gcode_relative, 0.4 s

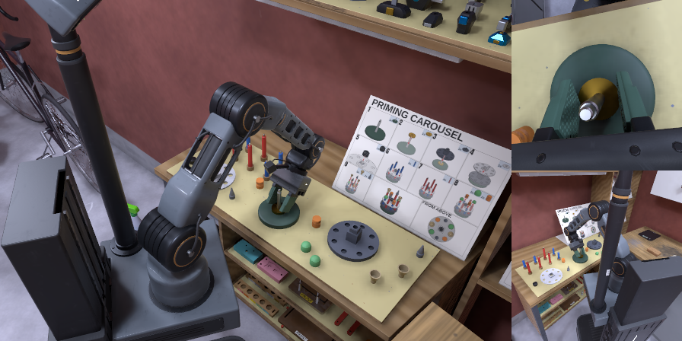R 363 179 51, -54 -33 -78, -52 86 0, 40. Base. Camera 79 -675 922, 19 74 -64, 97 -26 -2

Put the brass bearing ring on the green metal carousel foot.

G91 G1 X0.0 Y-0.1 Z-1.0 A0.1 B0.1 C-0.5 S52.8
